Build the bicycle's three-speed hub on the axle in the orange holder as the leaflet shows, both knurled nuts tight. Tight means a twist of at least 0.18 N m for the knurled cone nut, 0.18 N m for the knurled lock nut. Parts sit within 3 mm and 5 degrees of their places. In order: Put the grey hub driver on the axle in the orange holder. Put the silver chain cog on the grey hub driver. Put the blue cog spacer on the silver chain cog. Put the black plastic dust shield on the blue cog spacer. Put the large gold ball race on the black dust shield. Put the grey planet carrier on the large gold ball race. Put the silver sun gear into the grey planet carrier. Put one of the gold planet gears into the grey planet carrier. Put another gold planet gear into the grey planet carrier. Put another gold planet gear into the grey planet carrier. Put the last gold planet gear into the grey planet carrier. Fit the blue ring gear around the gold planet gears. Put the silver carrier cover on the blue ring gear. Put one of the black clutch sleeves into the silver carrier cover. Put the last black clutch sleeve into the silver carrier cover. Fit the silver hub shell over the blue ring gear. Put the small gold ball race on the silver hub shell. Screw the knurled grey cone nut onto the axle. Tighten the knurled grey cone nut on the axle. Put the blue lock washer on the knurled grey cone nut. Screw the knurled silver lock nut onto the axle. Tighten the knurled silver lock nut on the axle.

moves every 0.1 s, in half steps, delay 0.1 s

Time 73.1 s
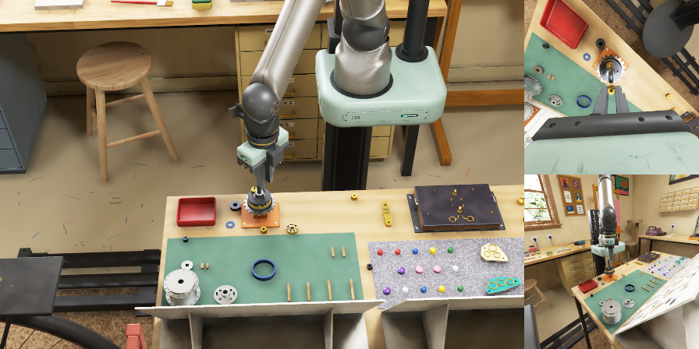C545 R493782528501600501570499571012e534667585

R500546500
R500532500
R500524500
R500520500
R500514500
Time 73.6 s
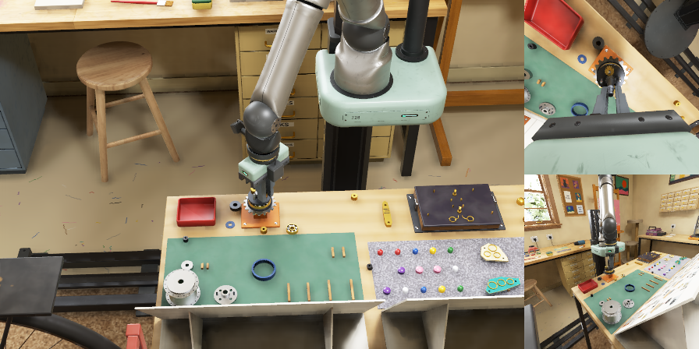C545 R493794528500600500571499571012e531671580

R500508500
R500504500
hold
hold
R500500500500498500510
R500500500500498500507
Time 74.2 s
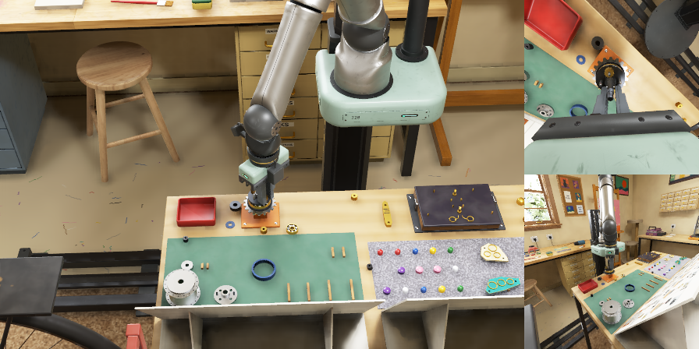C545 R493796528500600500571499571012e530672579

hold
hold
hold
hold
R500480500
R500454500e521480518
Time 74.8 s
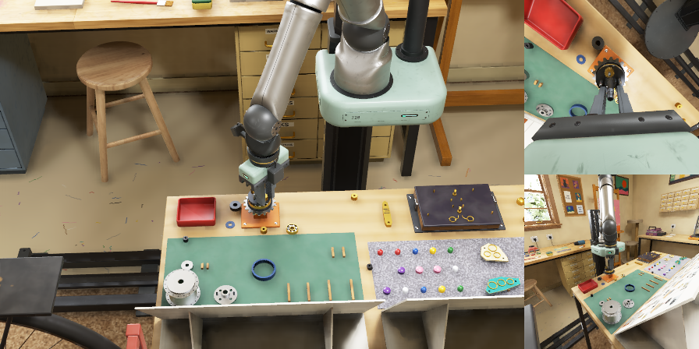C545 R493796528500600500570499572019e530672579

R500424500
R506406501500504500500
R534424513500518500500
R569456522500530500504
R592486528500538500500
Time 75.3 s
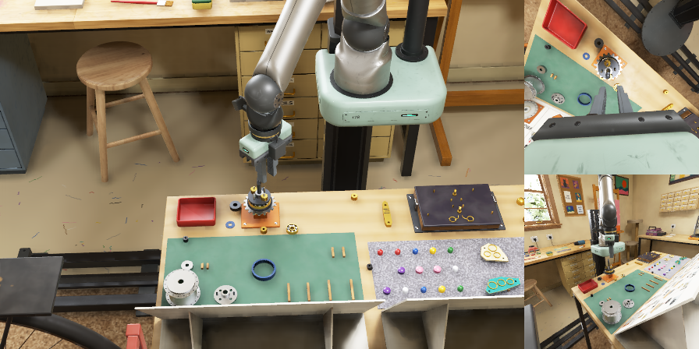C545 R497777530500600500574500567019e538664589

R599508534502544500500
R599526534502548500500
R600538532500550500500
R598546531500552500500
R594550530500552498500
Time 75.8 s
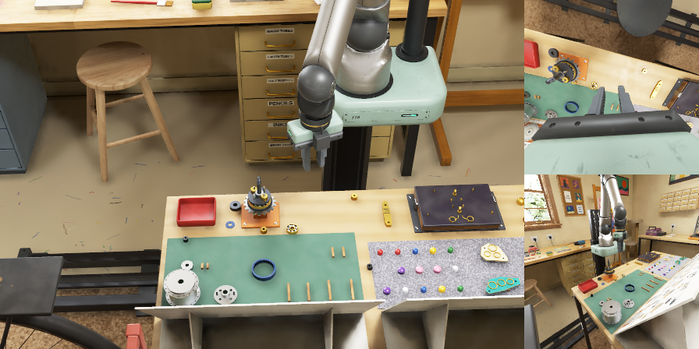C545 R523780538500600500595500530023e550658598

R584560527500554498500
R573572524500556500500
R552578516500548500500
R529572510500538500500
R511554504500526498500
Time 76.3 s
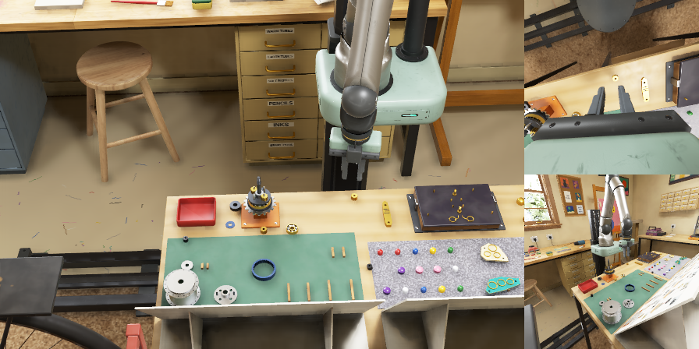C545 R544796545499600500599501485023e557661590

R506532501498514498500
R502514500498506500500
R500504500
hold
hold
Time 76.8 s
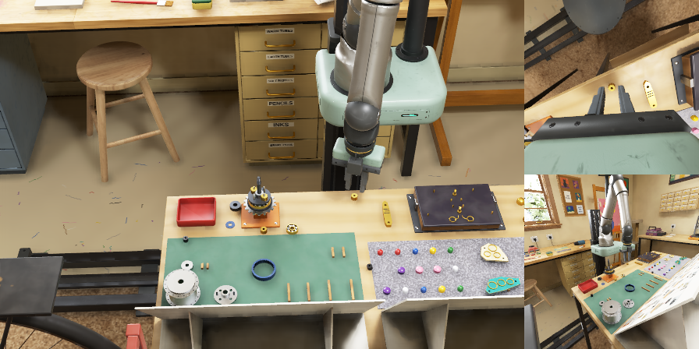C545 R546806546500600500595500468023e558665582

hold
R500514500
R500528500
R500530500
R500522500
R500514500
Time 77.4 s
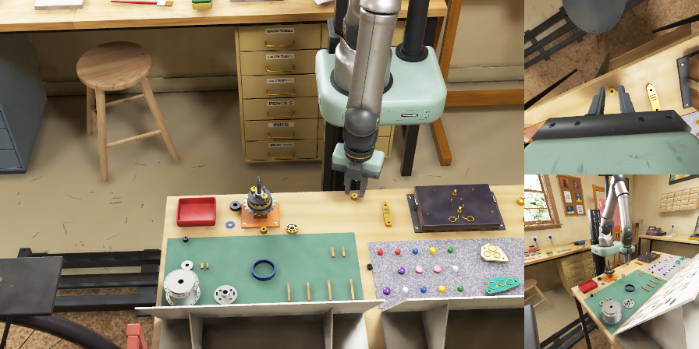C545 R546811546500600500595500468023e556668577

R500510500
hold
hold
hold
R500500500500500500485
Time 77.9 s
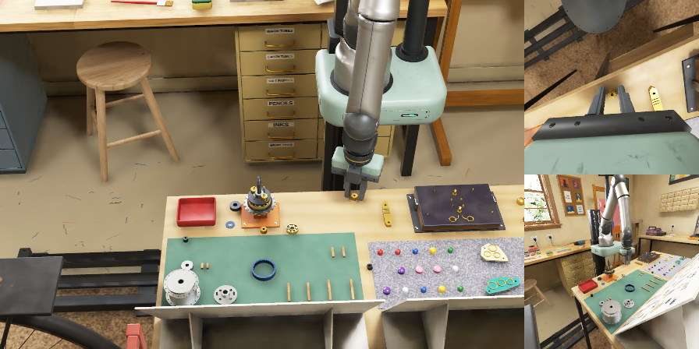C545 R546813546500600500595500468023e556669575

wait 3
R500500500500500500496
hold
hold
R500482500
R496462499
R478442496500504500500
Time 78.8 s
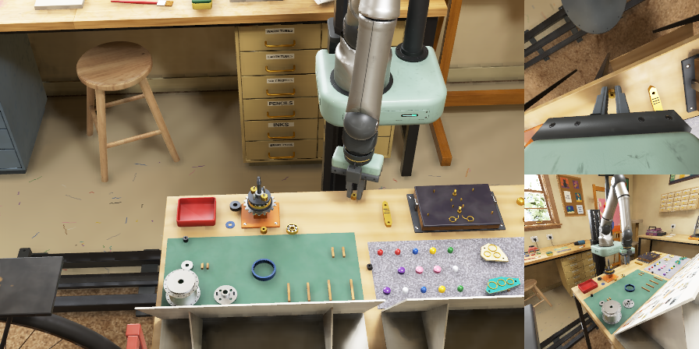C545 R546812546500600500595500468012e556668576

R457430492500510500500
R435434487500518500500
R421444485502522500500
R416450484502522500500
R415450486500520500500
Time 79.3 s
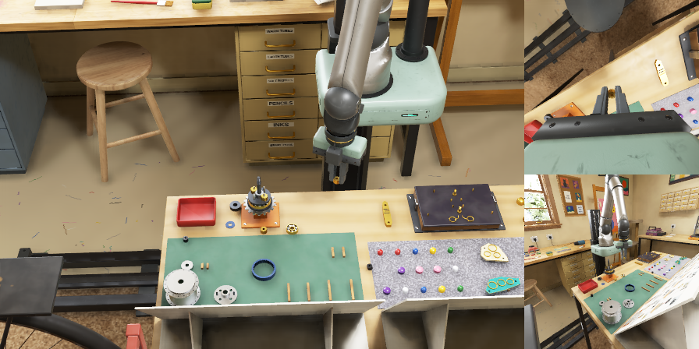C545 R533795543500600500590500457012e554661589

R416450484500520500500
R416450484500522502500
R414456483500524502500
R413462485500524500500
R421478485500518500500
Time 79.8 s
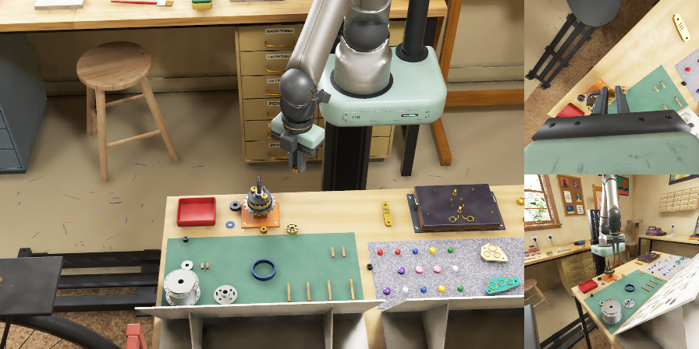C545 R509781539500600500579500439012e548661592

R437492488500512500500
R457500492500508502500
R473504495500506502500
R488502498
hold
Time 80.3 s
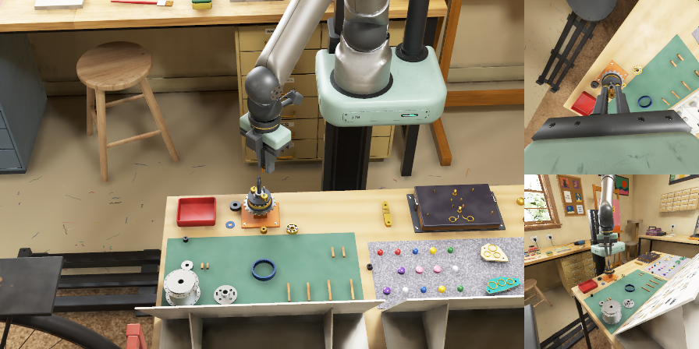C545 R494778536500600500571500430012e543664587

hold
hold
hold
R500516500
R500534500
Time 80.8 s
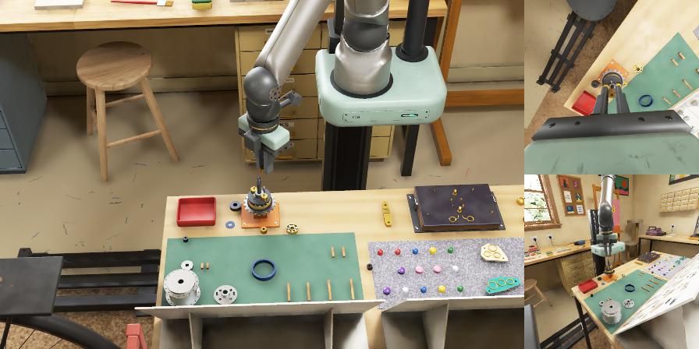C545 R493779535499600500571500430012e543664587

R500550500
R500556500
R500548500
R500532500
R502522500
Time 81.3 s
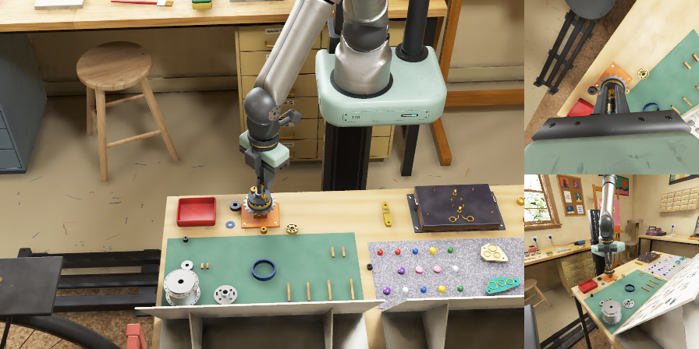C545 R493791535499600500571500430012e540668580

R500520500
R500514500
R500508500
hold
hold
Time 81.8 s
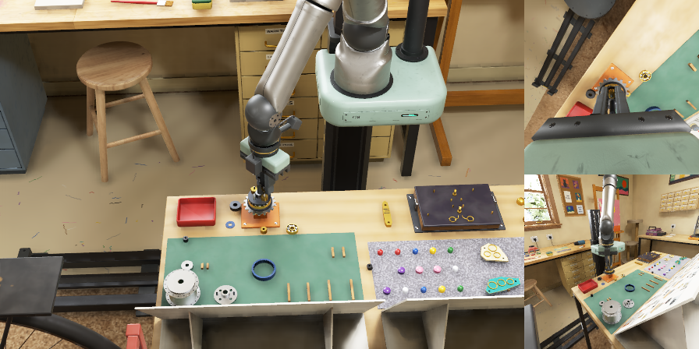C545 R494796535499600500571500430012e538670577

hold
R500500500500500500510
R500500500500500500507
hold
hold
hold
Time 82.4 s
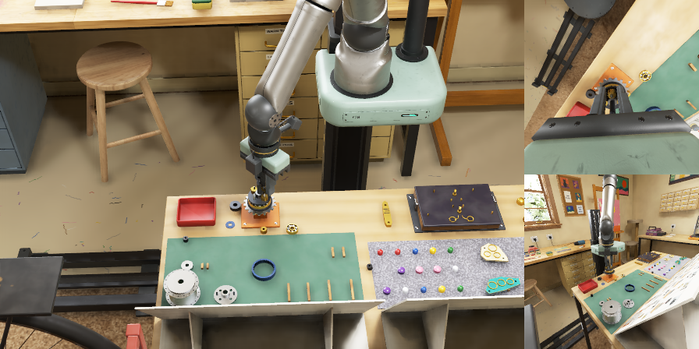C545 R494796535499600500571500430019e538670577

hold
R500480502
R500454502
R500424500
R500408492500498500500
R497424463502484498500
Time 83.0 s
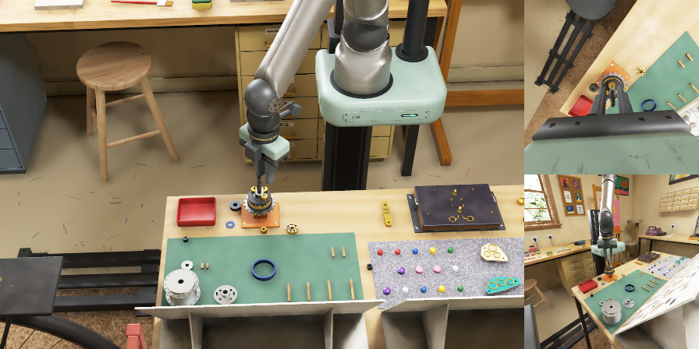C545 R493783535499600500571500430019e541666583

R495460432504468499504e501514472
R495512420506458499500e489536439
R496552428506450499500
R495584454507440497500
R498602481507434497500
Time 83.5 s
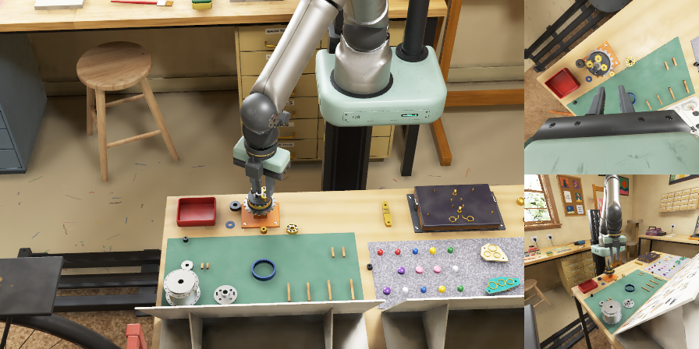C545 R492783518500600504592502460023e540671575

R498598498505440497500
R500586502503452496500
R501562504502468498500
R501538504502482500500
R500516502500492500500
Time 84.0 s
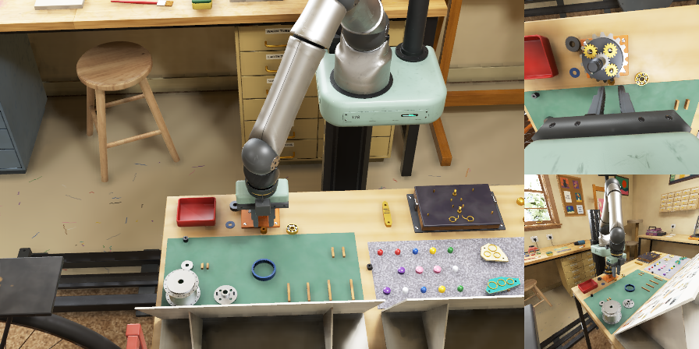C545 R492804518500600509600500503023e532683564

hold
hold
hold
hold
R500514502
R500528502
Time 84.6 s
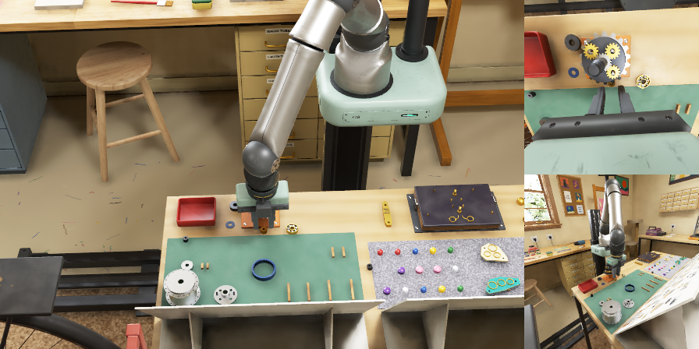C545 R492806518499600509600500507023e531683563

R500530502
R502524502
R502516502
R500510500
hold
